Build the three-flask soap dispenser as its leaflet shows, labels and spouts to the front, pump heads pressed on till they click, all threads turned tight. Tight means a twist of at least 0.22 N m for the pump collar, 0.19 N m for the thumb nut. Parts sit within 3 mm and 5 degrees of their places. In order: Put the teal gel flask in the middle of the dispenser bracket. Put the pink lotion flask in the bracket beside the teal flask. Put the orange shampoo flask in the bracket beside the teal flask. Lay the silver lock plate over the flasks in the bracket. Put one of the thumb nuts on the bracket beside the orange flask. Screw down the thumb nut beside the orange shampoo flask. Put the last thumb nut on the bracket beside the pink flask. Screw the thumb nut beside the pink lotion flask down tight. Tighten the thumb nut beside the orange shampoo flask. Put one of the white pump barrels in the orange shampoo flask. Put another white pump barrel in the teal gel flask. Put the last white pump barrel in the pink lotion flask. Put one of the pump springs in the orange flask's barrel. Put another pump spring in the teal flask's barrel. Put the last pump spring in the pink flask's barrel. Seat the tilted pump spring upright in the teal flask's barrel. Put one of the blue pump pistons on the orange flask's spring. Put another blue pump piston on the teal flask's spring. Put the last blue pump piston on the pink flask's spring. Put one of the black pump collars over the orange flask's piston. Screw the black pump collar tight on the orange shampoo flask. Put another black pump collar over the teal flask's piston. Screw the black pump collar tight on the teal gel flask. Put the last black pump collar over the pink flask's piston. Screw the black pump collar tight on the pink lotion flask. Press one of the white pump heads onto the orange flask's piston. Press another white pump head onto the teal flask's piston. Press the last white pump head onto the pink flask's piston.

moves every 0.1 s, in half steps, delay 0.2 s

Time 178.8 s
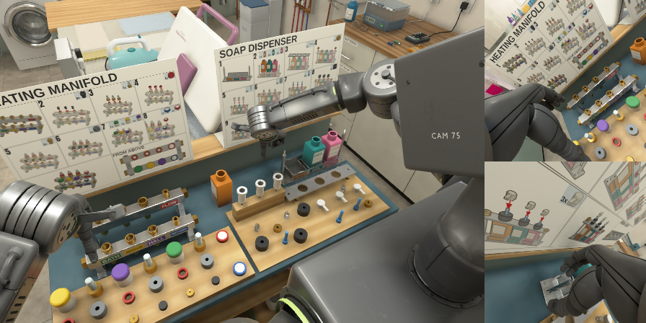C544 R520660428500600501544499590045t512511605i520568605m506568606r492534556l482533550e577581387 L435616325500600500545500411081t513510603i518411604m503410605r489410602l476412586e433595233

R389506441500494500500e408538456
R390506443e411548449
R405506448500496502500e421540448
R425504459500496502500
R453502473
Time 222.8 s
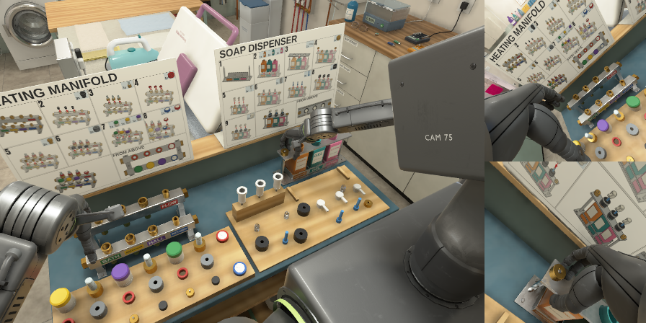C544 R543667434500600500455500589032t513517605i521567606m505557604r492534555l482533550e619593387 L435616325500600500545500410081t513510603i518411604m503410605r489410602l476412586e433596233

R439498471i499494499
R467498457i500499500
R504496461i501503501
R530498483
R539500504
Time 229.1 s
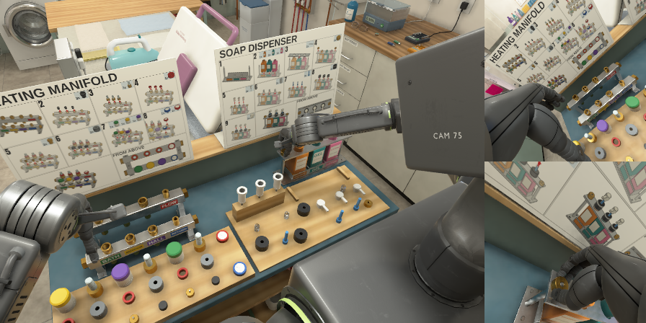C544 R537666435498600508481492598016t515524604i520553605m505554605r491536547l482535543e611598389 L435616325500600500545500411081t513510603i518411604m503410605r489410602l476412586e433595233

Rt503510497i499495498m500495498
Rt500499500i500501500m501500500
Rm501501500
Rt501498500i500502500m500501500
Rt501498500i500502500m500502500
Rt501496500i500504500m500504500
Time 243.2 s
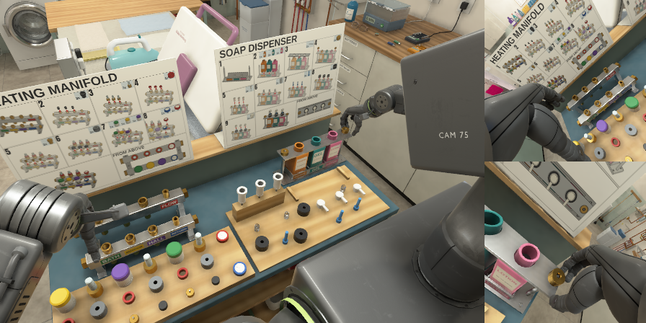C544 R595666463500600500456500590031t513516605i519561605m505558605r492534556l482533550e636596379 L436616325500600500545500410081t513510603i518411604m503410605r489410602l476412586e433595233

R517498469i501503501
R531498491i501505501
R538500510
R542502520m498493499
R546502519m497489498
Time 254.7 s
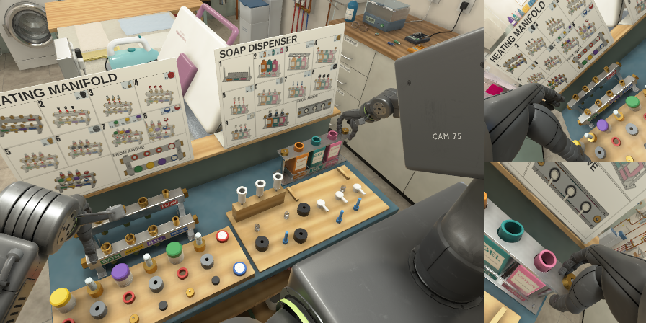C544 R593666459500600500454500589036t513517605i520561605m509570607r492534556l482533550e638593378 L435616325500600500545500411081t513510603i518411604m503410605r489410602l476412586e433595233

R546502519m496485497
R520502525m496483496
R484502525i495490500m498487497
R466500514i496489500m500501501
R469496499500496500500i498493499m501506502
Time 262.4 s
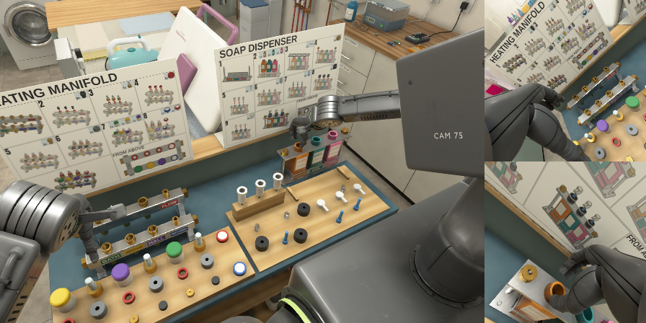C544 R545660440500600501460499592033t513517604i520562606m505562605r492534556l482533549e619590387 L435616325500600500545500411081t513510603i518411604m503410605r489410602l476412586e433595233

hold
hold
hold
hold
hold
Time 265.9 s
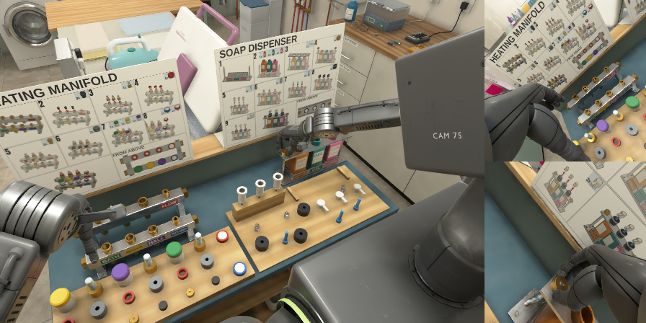C544 R537666435494600507434491575016t512524604i521553606m505554605r492534553l482533547e619594387 L435616325500600500545500411081t513510603i518411604m503410605r489410602l476412586e433595233

R502498500500530500500
R504498499500530500500t507523491m500488495r500500498l500500498
R504498499500528500500t508526489i496486494m500487494r500500498l500500498e481504505
R504498499500528500500
R504498499500528500500t510526490r500501498l500501499
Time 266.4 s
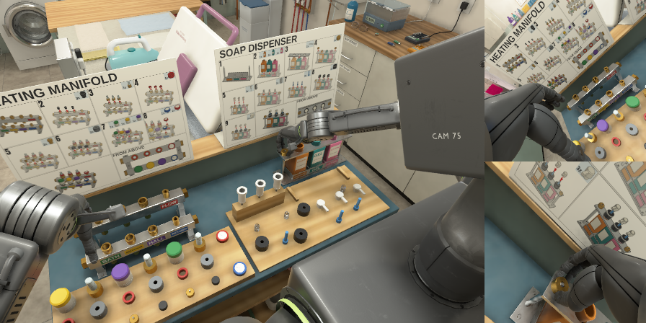C544 R537666435496600507452492587016t509524604i521552605m505554605r492533550l483534545e617597387 L435616325500600500545500411081t513510603i518411604m503410605r489410602l476412586e433595233

R506498499500530500500t512526490
R506498499500530500500
R506498499502530500500t514526489m498486494r499501499
R506498499502530500500
R506498499500528500500
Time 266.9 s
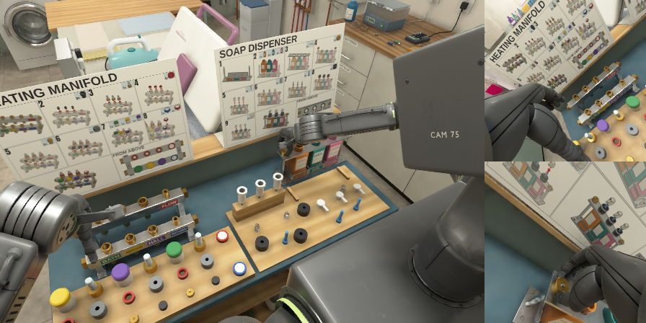C544 R536666435498600508473492596016t507524604i520552605m506554605r492534548l482535543e613598388 L435616325500600500545500411081t513510603i518411604m503410605r489410602l476412586e433595233

R506498499500520500500t515526489r500501500
R506498499500512500500
hold
R508498499t517527489
hold
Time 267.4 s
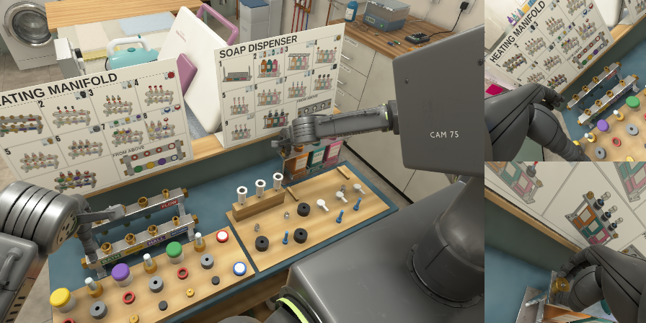C544 R536666435499600509487491599016t507525603i520552605m505555605r491536547l482535543e610599389 L435616325500600500545500411081t513510603i518411604m503410605r489410602l476412586e433595233

R504498499500500500500
hold
Rt517527488i497485495m500485493
hold
R502498500500500500500
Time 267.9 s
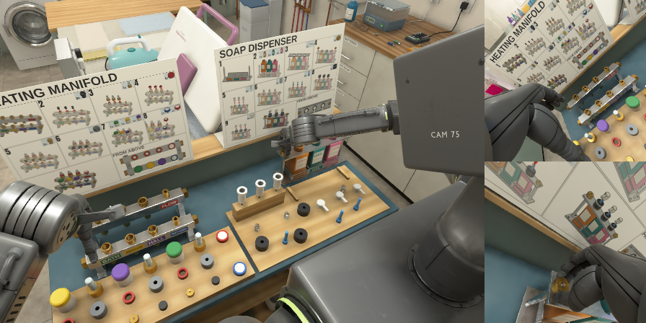C544 R536666435499600509487491599016t508524604i520552605m505555605r491536547l482535543e610599389 L435616325500600500545500411081t513510603i518411604m503410605r489410602l476412586e433595233

hold
Rt504523490i498486494m498484492
R507498493t491507497i499490495m498489495
Rt491502500
hold
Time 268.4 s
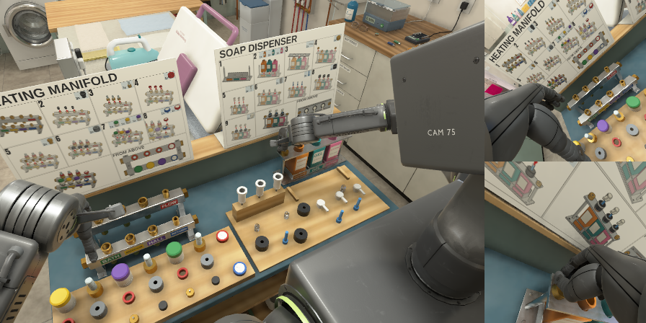C544 R536666436499600509487491599000t525545596i518547604m506550604r491536547l482535543e610599389 L435616326500600500545500411081t513510603i518411604m503410605r489410602l476412586e433595233

Rt492506498i498487495m500487495
hold
Rt494505498
Rt494496502i500495498m500494497r500500501l500500501
Rt491479507i502509501m501507500r500499505l500499502
Rt490467507i501520501m501517500r500499504l501498506
Rt489464507i501520500m501517500r500499506l500499504
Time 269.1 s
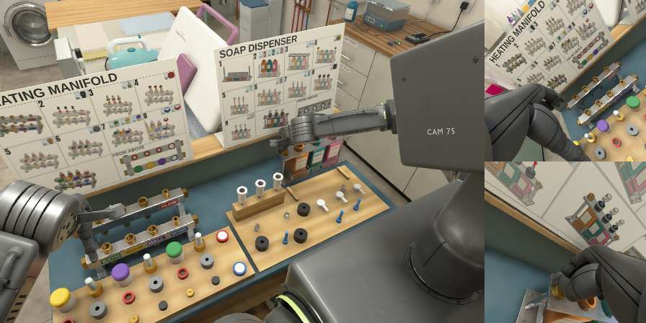C544 R536666436499600509487491599000t524544597i519548605m504551605r492535548l482535543e610599389 L435616325500600500545500411081t513510603i518411604m503410605r489410602l476412586e434596233

Rt487462504
Rt491479500i500504500m500504500r500499503l500500501
Rt498497500i500501500l501499502
R500496498t501505500r500500501
R499476492498502500500l500500501
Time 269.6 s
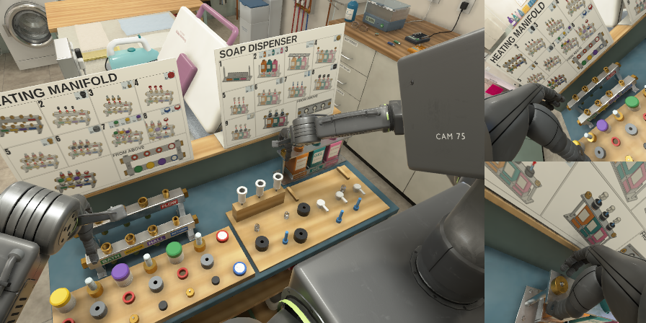C544 R537666435499600509487491599052t512504604i520569605m505569605r492534555l482533548e610599389 L435616325500600500545500410081t513510603i518411604m503410605r489410602l476412586e433595233

R493454481t501504500
R468456452496498499500
R442472426496496499500e459488507
R422490405494494499500e434484508
R415498398494494499500e416468507
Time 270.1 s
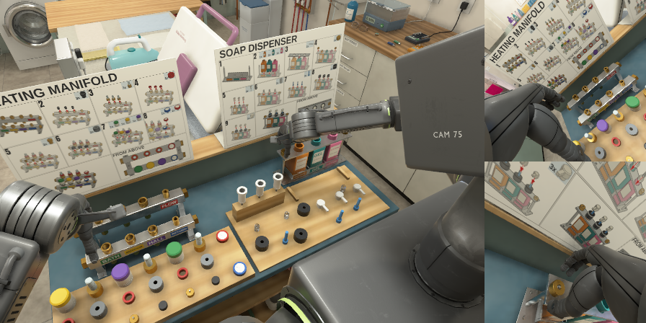C544 R535661432499600508487492599047t512510604i520569605m505569605r492534556l482533550e610597389 L435616325500600500545500411081t513510603i518411604m503410605r489410602l476412586e433595233

R414502394494494499500e401452503 Le498494500
R414504394494494499500e390444495
R419504395494494499500e384442486
R422502401494494499500e387448477
R437502419e405458475
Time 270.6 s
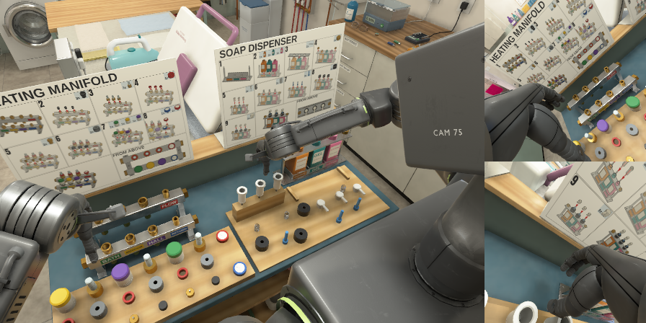C544 R516660410499600503483497598046t513510604i520569605m505569605r492534556l482533550e592589390 L435616325500600500545500411081t513510603i518411604m503410605r489410602l476412586e433595233

R454502438496498499500e428474477
R474500464e457484485
R491500483498498500500e481494493
Re493496497
hold
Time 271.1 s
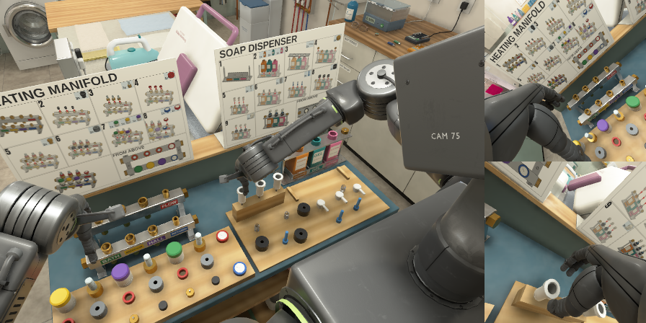C544 R502661394500600500480500598046t513510604i520569605m505569605r492534556l482533550e573581386 L435616325500600500545500411081t513510603i518411604m503410605r489410602l476412586e433595233

hold
R502510498t500503500i500497500m500497500
R502522498t500505500i500495500m500495500
R502526500i500495500m500495500
R504522499t500504500i500495500m500495500
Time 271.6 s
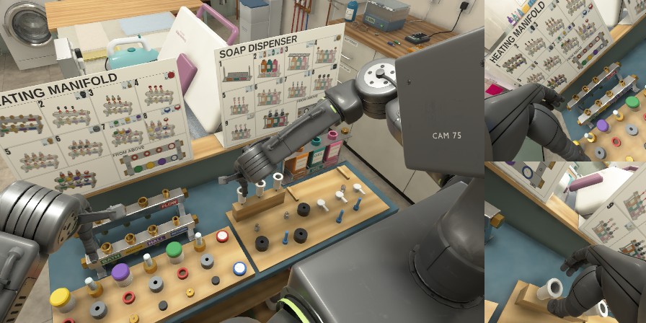C544 R502662393500600500480500598045t513511604i520568605m505568605r492534556l482533550e572580385 L435616325500600500545500411081t513510603i518411604m503410605r489410602l476412586e433595233

Rt500504500i500495500m500495500
Rt500504500i500495500m500495500
Rt500504500i500495500m500495500
R502500500t500504500i500495500m500495500
Rt500504500i500495500m500495500
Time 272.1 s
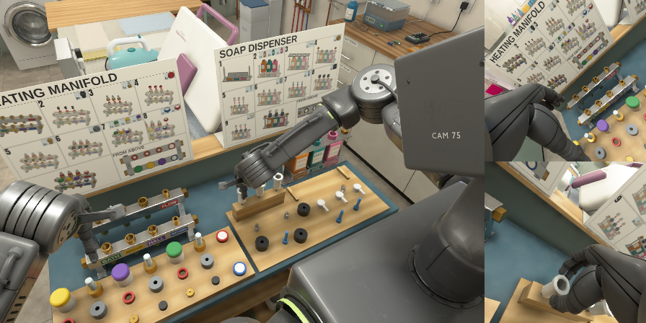C544 R502666393500600500480500598029t513518604i520559605m505559605r492534556l482533550e571583385 L435616325500600500545500411081t513510603i518411604m503410605r489410602l476412586e433595233

Rt500499500i500495500m500499500
Rt500505499i500498499m500498499r500500499
R504494497t501512497i499497499m500496498r500500498l501500498
R504472497t501515497i499496499m500495498r500500497
R504444499t501513497i499495499
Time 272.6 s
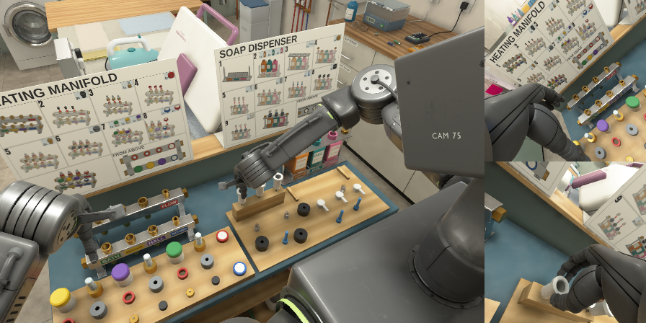C544 R502666393500600500480500598024t513519605i520555605m505556605r492534555l482533550e571583385 L435616325500600500545500411081t513510603i518411604m503410605r489410602l476412586e433595233

R502410500t501513497i499493498m500493498r500500498l501500498e515442496
R502384500i499492498r500500498e514408484
R504370499t501514497m500492498r500500498l500500498e512388472
R509368503t501514496i499492498m499492497r500500498l500500498e519388467
R528386526t501515496r500500498e545416479
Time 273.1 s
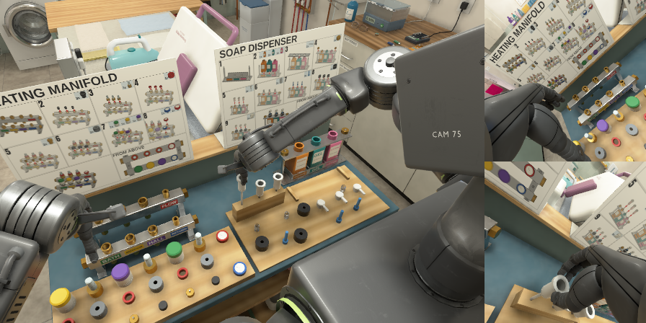C544 R502650393500600500480500598023t513521604i520556605m505556605r492534552l483533546e574574385 L435616325500600500545500411081t513510603i518411604m503410605r489410602l476412586e433595233

R555410550r500500498l500501498e572446493
R579440575e590476506
R591462589e600500515
R594474594r500501498l500501499
R596478594
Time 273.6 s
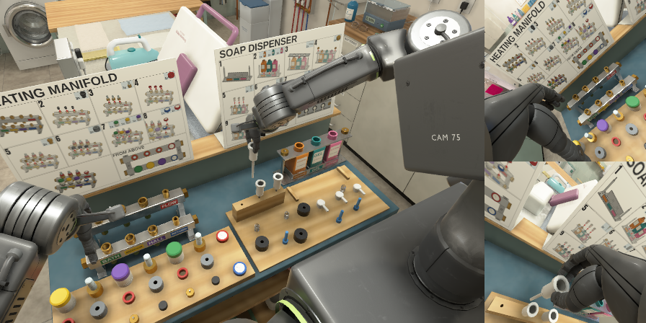C544 R511629403500600500480500598022t513521604i520556605m504556605r492534549l482534544e585557381 L435616325500600500545500411081t513510603i518411604m503410605r489410602l476412586e433595233

R596478592
R596478592
R596478594r499501499e574514494
R596480594e568526497
R591494591e561538500
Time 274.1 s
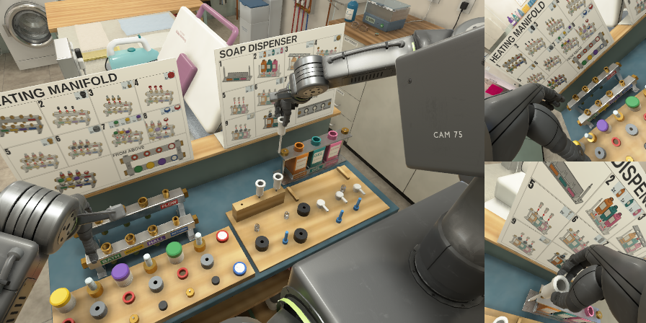C544 R534624426500600500479500598022t513521604i520556605m504556605r492535547l482535543e610561383 L435616325500600500545500411081t513510603i518411604m503410605r489410602l476412586e433595233

R584518582
R560560557
R533598529
R511618506
R502614498
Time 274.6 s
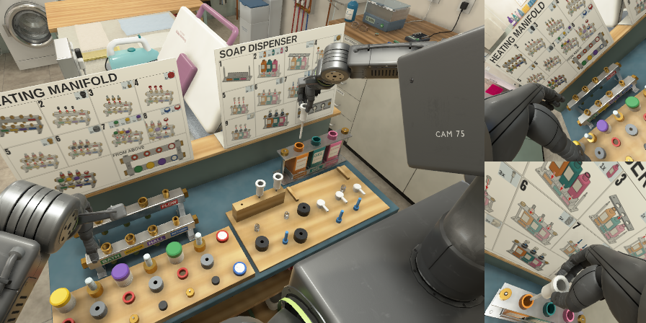C544 R549629441500600499479501598022t513521604i520556605m504556605r491535547l482535543e620568383 L435616325500600500545500411081t513510603i518411604m503410605r489410602l476412586e433595233

R499594496
R501572496
R502542498
hold
R502504498
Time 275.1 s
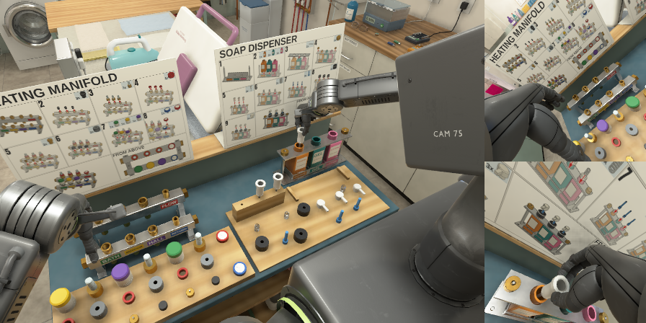C544 R549650442500600500480500598022t513521604i520556605m504555605r491535547l482535543e618579386 L435616325500600500545500411081t513510603i518411604m503410605r489410602l476412586e433595233

hold
hold
R502504500500500502500
R500508500
R502512500t500514496m501493497r500501500
R502514498
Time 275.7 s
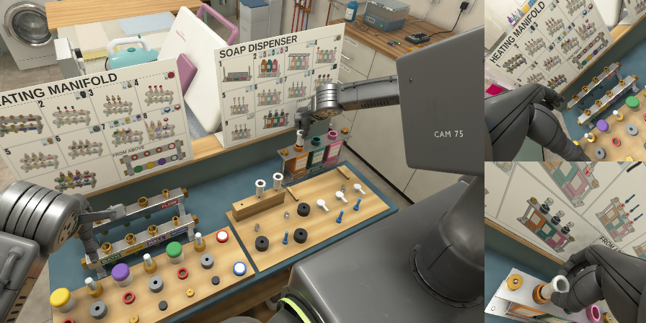C544 R549652442499600500480500598022t513521604i520556605m504555605r491535547l482535543e618580387 L435616325500600500545500411081t513510603i518411604m503410605r489410602l476412586e433595233

R502520498
R502526498
R502530498e495528505
R502530498e497532505
R502532498e498526502
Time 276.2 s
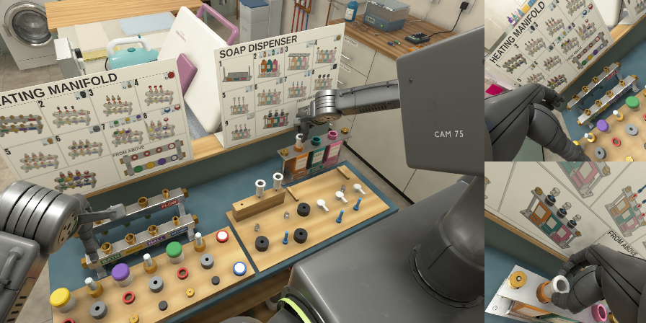C544 R549656442499600500480500598022t512520604i520555605m506556605r491536547l482535543e617582387 L435616325500600500545500411081t513510603i518411604m503410605r489410602l476412586e433595233

R502530498
R502522498
R502512500
hold
hold
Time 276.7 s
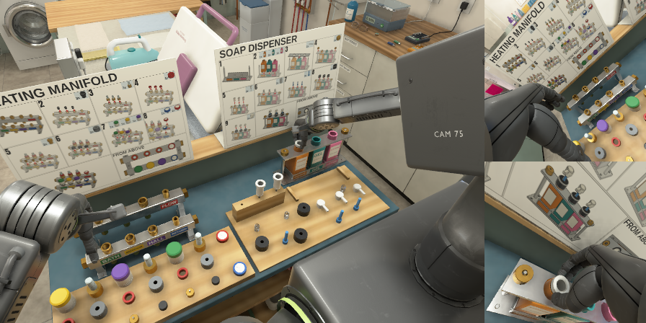C544 R549663442499600500479500598022t512520604i520555605m506556605r491536547l482535543e617587388 L435616325500600500545500411081t513510603i518411604m503410605r489410602l476412586e433595233

Rt502512498i499494499m500495499
Rt501504500i500498500m500498500
Rt500499500i500501500m500501500
Ri500502500
Rt500499499m500503500
Rt500498499i500503499m500503500
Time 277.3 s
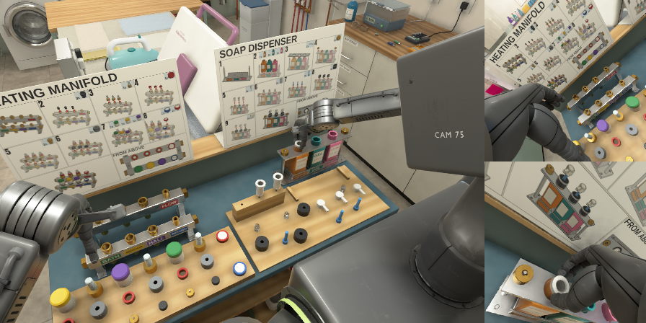C544 R549663442499600500480500598024t512519605i520556606m506556605r491536547l482535543e616587388 L435616325500600500545500411081t513510603i518411604m503410605r489410602l476412586e433595233

Rt500495500i500507500m500506500r500499501l500500501
Rt500491500i500511500m500510500r500499504l501498502
Rt500494500r500499503l500499504
Rt500496500r500499506l500499503
Rr500499504
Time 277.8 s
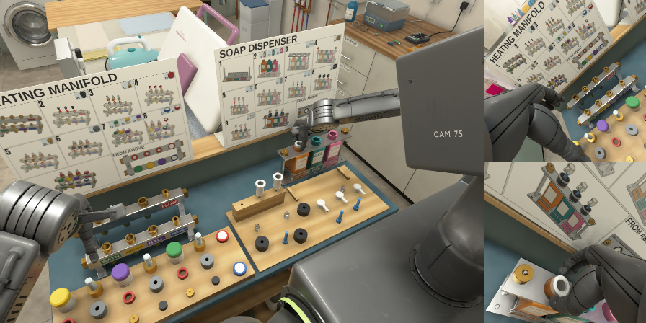C544 R549663442499600500480500598037t512514604i520563606m506563605r491535548l482534544e616588388 L435616325500600500545500411081t513510603i518411604m503410605r489410602l476412586e433595233

Rr500499504l500500501
R502496498r500500502l500500501
R497476492
R489456481l501500501
R466458453l501500501
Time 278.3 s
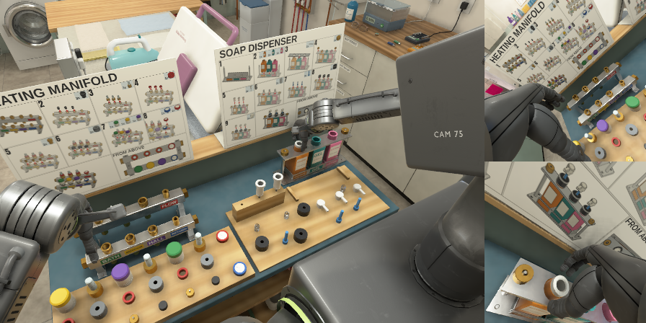C544 R549663442499600500480500598046t512509604i520568605m506568605r491534555l482533547e616588388 L435616325500600500545500411081t513510603i518411604m503410605r489410602l476412586e433595233

R441478422l500500501e469486507
R424496403l500500501e453490509
R419506397l500500501e439498512
R417512396e431504511
R418512393l500500501e425508510
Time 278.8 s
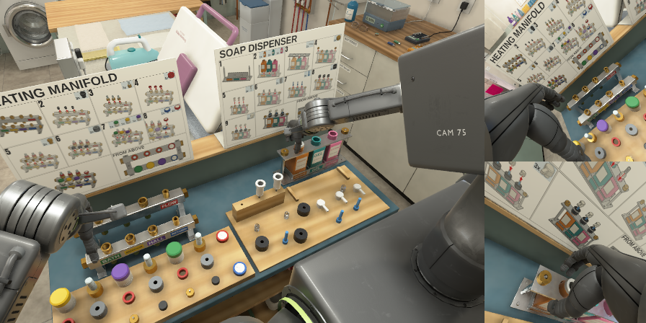C544 R538657428499600500480499598046t512509604i520568605m506568605r491534555l482533549e611584389 L435616325500600500545500411081t513510603i518411604m503410605r489410602l476412586e433595233

R421512395e412508506
R423512399e409508502
R436510417e421496498
R454506438e430490495
R476502463e457486495
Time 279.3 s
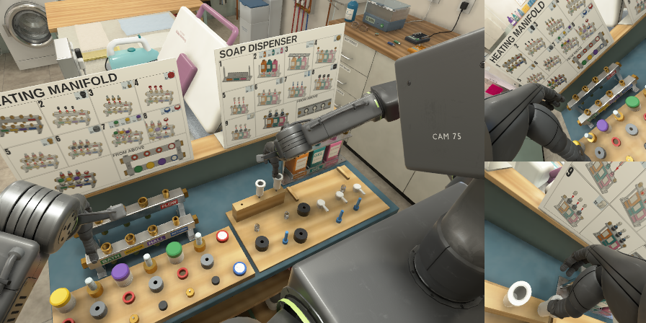C544 R522660408499600500480500598046t512509604i520568605m506568605r491534555l482533550e597585390 L435616325500600500545500411081t513510603i518411604m503410605r489410602l476412586e433595233

R491500483
hold
hold
R504498499500500498500
hold
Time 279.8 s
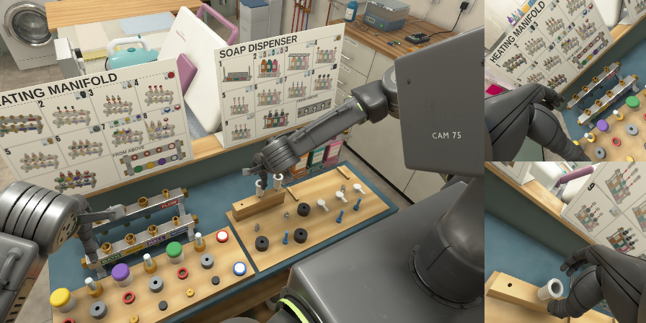C544 R515661400499600500480500598046t512509604i520568605m506568605r491534555l482533550e588583389 L435616325500600500545500411081t513510603i518411604m503410605r489410602l476412586e433595233

hold
R502512500t500503500i500497500m500498500
R502524500t500506500i500495500m500496500
R504528499i500495500m500496500
R504522499t500505500i500495500m500496500
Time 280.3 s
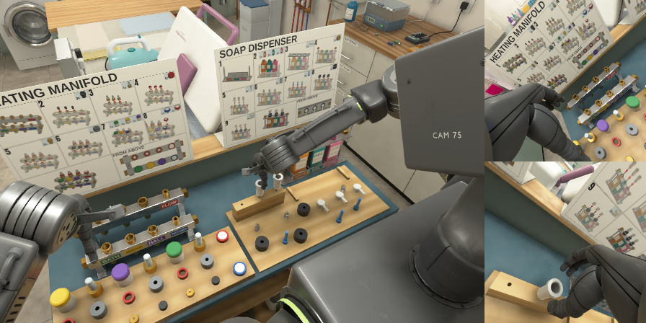C544 R515662400500600500480500598044t512511604i520567605m506567605r491534555l482533550e587584389 L435616325500600500545500411081t513510603i518411604m503410605r489410602l476412586e433595233

R504512499t500504500i500494500m500496500
Rt500504500i500494500m500496500
Rt500504500i500494500m500496500
Ri500494500m500496501
Rt500504501i500494500m500496501
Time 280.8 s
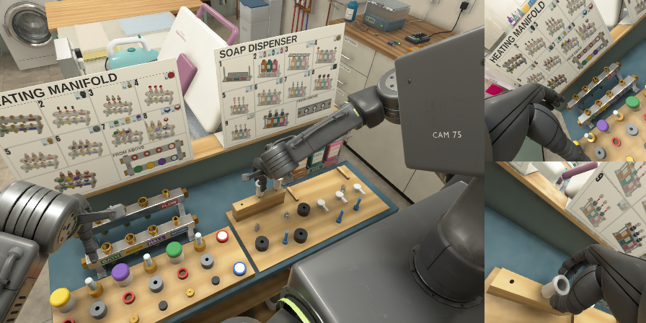C544 R515666400500600500480500598029t512518604i520558606m506561605r491534555l482533550e587586389 L435616325500600500545500411081t513510603i518411604m503410605r489410602l476412586e433595233

Rt500499500i499499499m500495500
Rm500494500
R502496500t501506499i499495499m500498499
R502472498t501513498i499492499m499497498r500500498l501500498
R502442498t501514497m499496498e508462497
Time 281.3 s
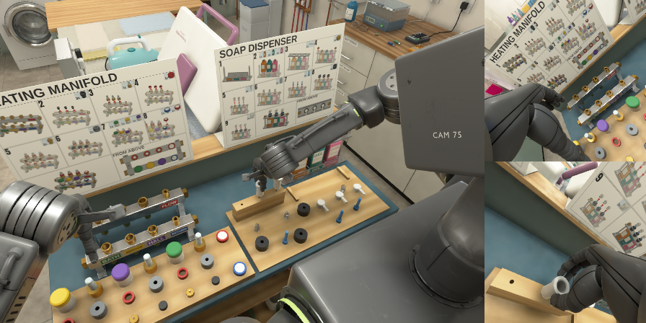C544 R515666400500600500480500598025t512518605i520555605m506556606r491534555l482533550e587586389 L435616325500600500545500411081t513510603i518411604m503410605r489410602l476412586e433595233

R504408497i499493498r500500497e509424491
R504382499m500495498l501500498e512404484
R504368499t501512497i499492498m500494498r500500498e514388473
R511366506t501514497i499491498r500500498l500500498e526400472
R533386529t502516496i499490497m500493497r500500498l500500498e551426478
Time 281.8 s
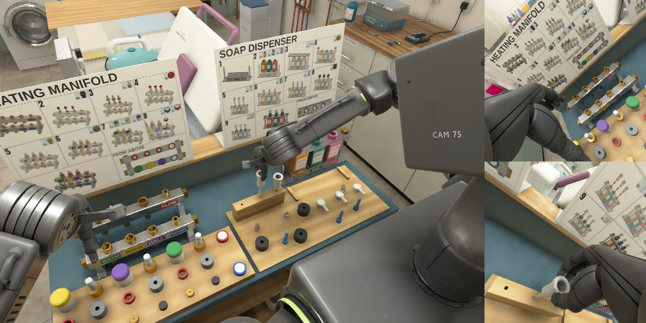C544 R515652400500600500480500598023t512520604i520554606m505556605r492534553l482533548e588576388 L435616325500600500545500411081t513510603i518411604m503410605r489410602l476412586e433595233

R559412555r500500498e577458486
R581444578r500500498l500500498e592484492
R593464591r500501498e599510497
R598474594
R598478594
